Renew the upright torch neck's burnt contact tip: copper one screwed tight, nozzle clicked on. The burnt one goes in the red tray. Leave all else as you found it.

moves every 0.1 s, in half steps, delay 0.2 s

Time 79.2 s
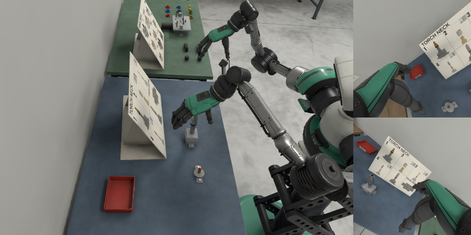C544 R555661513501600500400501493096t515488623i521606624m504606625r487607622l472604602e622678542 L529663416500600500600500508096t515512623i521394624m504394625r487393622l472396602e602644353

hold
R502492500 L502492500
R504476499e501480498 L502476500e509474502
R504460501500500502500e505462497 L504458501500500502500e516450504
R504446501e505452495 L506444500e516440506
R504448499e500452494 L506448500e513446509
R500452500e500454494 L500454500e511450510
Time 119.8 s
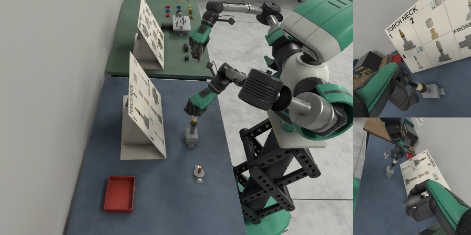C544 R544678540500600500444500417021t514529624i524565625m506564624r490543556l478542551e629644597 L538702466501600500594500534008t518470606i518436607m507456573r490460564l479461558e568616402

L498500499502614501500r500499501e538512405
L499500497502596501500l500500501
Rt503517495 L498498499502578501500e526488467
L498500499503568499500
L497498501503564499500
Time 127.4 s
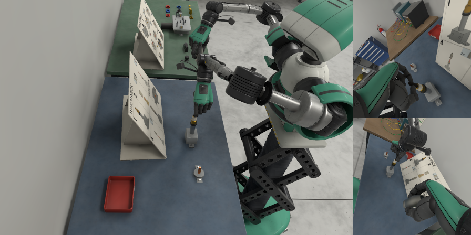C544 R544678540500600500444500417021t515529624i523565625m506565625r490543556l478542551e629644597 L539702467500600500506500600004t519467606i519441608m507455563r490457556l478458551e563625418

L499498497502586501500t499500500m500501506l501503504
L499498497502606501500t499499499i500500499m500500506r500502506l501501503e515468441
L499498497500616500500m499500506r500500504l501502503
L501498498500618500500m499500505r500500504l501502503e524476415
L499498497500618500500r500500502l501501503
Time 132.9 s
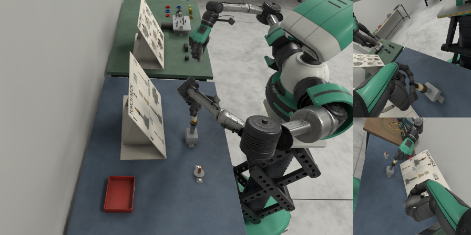C544 R544678540500600500444500417021t515529624i523565625m506565625r490543556l478542551e629644597 L537701468500600499472499404000t517465606i522443608m506455563r490458557l478459551e569638378

L504500495502422501500e531412504
L506500496502436501500
L506500496500446500500
L506500496498448499500e512440533
L508502497498446499500t503489494i499512492e503484510
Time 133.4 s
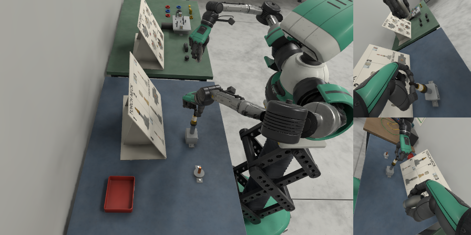C544 R544678540500600500444500417021t515529624i523565625m506565625r490543556l478542551e629644597 L537701467500600501542501409000t517465606i522444608m506455563r490457556l478458551e578619375

L508502497498436499500e487530488
L508500497500422500500e477548493
L505500498500410500500
L505500498500396500500
L506500500499386502500e460490587
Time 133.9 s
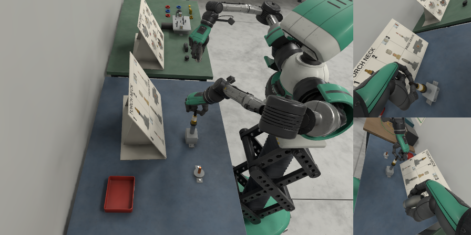C544 R544678540500600500444500417021t515529624i523565625m506565625r490543556l478542551e629644597 L537702466501600500586499450000t519464606i520443608m506455563r490457556l478458551e577617377

L504500500499382502500e462492605
L504500500498382499500
L504500502498380499500e471512603
L504500502498380499500
L504500502498382499500e485520585
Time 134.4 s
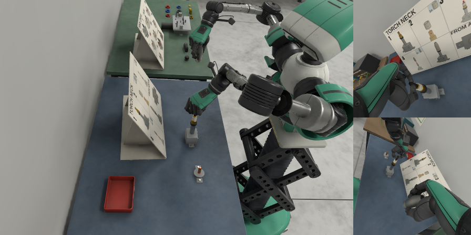C544 R544678540500600500444500417021t515529624i523565625m506565625r490543556l478542551e629644597 L538701466500600501587499549001t519465606i520443608m506455563r490457556l478458551e568618398

L504500502498388499500
L501500503498406499500
L502500501500432500500e494520526
L500500500500466500500
L500500500
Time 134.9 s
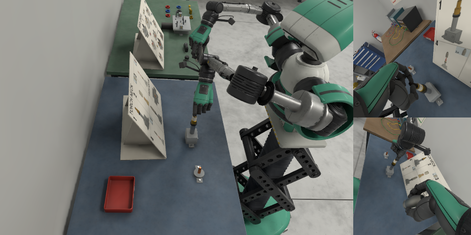C544 R544678540500600500444500417021t515529624i523565625m506565625r490543556l478542551e629644597 L539701467500600500509500600001t519465606i520443608m506455563r490457556l478458551e564624417

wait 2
Lt501493497i501508496
Lt500498499i500502499
L500500500500502500500t500501500i500499500
L500500500500506500500t500502500i500498500
L500500500500510500500t500502500i500498500
L501500498500518500500t500503500i500498500
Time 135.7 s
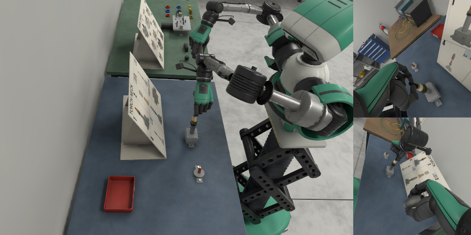C544 R544678540500600500444500417021t515529624i523565625m506565625r490543556l478542551e629644597 L539701467500600500500500600001t519466606i520443608m506455563r490457556l478458551e564624419

L501498498500538500500t500503500i500496500
L501498498500560500500i499496500m500501503r500501502l500501501
L501498498500586500500t499501500m500501506r500500504l501502505e511470461
L499498497502606501500i499499500m500500506r500501504l500501503
L499498497500616500500i499499500m500500506l501502503e520466428
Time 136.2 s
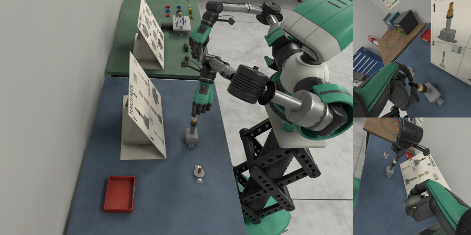C544 R544678540500600500444500417021t515529624i523565625m506565625r490543556l478542551e629644597 L539701466500600500529500596008t519470606i519438608m506456563r490457556l478458551e564622416

L501498498500618500500m500500505r500503504l501502503
L500498500500618500500m500500504r500502504e528484404
L498498499502618501500r500502503
L498498499502618501500r500500502l500500502e538508395
L498498499502614501500m500500501r500500502
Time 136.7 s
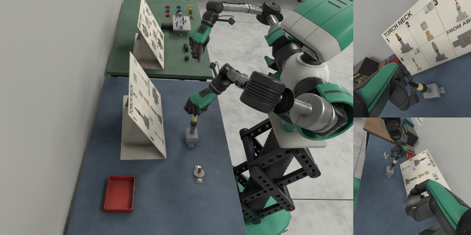C544 R544678540500600500444500417021t515529624i523565625m506565625r490543556l478542551e629644597 L538701466501600499597500524009t518470606i518436608m506456573r490460563l479462557e570615396

L498498499502596501500e533506436
L498500499502578501500l500499501e525490469
L498498499501568498500
L497498501501566498500e508510481
L495496502502562501500e496550468
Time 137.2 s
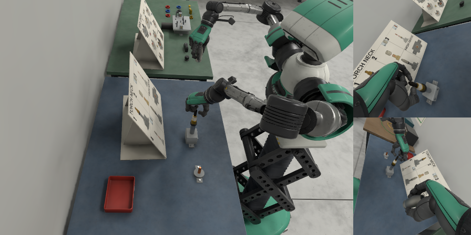C544 R544678540500600500444500417021t515529624i523565625m506565625r490543556l478542551e629644597 L538701466500600499576500435009t518470606i518436608m506456574r490460566l479461559e578615377

L496500500502562501500e486590460
L496500498503562499500e483604467
L498500499501572498500e477618487
L499500502500586500500e474616507
L500502500500598500500
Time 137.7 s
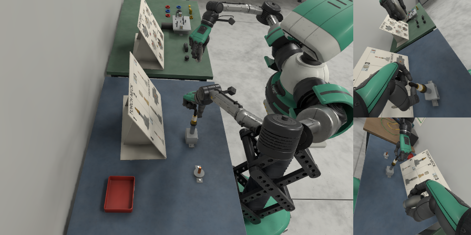C544 R544678540500600500444500417021t515529624i523565625m506565625r490543556l478542551e629644597 L538701467500600500528500404009t518470606i518436608m506456574r490460566l479461560e576630370

L499500502500610500500
L501500503500618500500
L502500505498620499500
L503500503497620501500e458492608
L503500503497618501500
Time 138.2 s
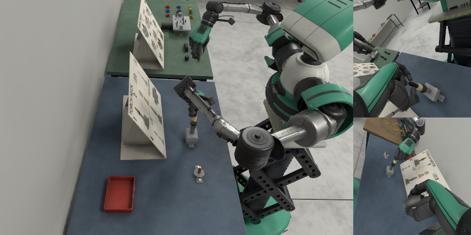C544 R544678540500600500444500417021t515529624i523565625m506565625r490543556l478542551e629644597 L538701467500600501440501420009t518470606i518436608m506456574r490460566l479461560e567650381

L502498501497618503500e478480601
L502498501497620503500e488464592
L500498500497612503500e494452579
L501500498497592503500e498454558
L501500498497564503500
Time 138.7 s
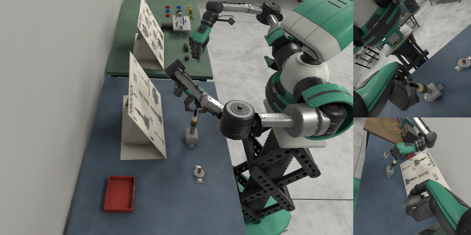C544 R544678540500600500444500417021t515529624i523565625m506565625r490543556l478542551e629644597 L539701468501600502401500516009t518470606i518436608m506456574r490460566l479461560e560647407

L499496497497532501500
L499498497497510501500
hold
hold
Lt499496501i500505500
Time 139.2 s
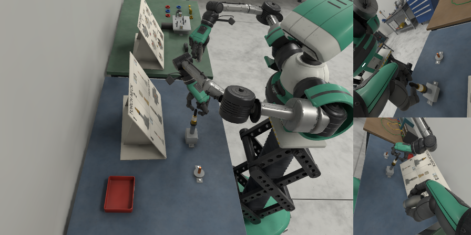C544 R544678540500600500444500417021t515529624i523565625m506565625r490543556l478542551e629644597 L539701467501600500421500561009t518470606i518436608m506456574r490460566l479461560e560641415

L499500502
Lt500496500i501506499
L500500500500498500500i501506500
Lt500498500
L500498500500498500500t500501499i500502499
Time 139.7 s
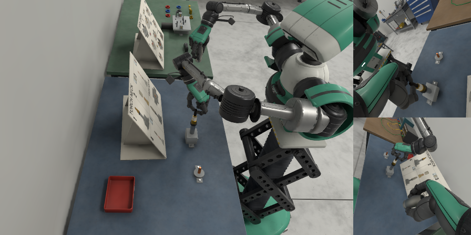C544 R544678540500600500444500417021t515529624i523565625m506565625r490543556l478542551e629644597 L539701468500600500421500561002t517466607i518441608m506456574r490460566l479461560e560641415

L500500500500496500500t501496497i501506496m500500498r500499498l500500498
L500500500500494500500t501491494i502510493m500500497r500500497l501500497
L500500500500490500500t501490495i502511493m500500497r500500497
L500498500500482500500t501489495i502513493m500500497r500500497l501499497
L500498500500462500500m500500497r500500497e502496486
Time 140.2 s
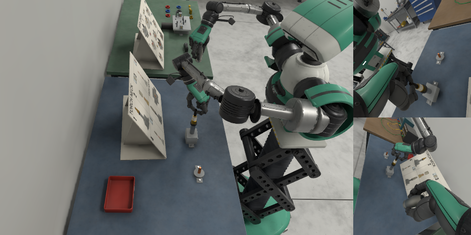C544 R544678540500600500444500417021t515529624i523565625m506565625r490543556l478542551e629644597 L539701467500600500418500558000t518465605i519443608m506456572r490460563l479461557e560641415

L498500499500440500500i502513492m500500497r500500497l500500498
L496500498500414500500m500500497r500500497l500500498
L496500498502394501500e507506425
L496500498502384501500m500500497r500499498l500499498
L496500498502380501500e522496397
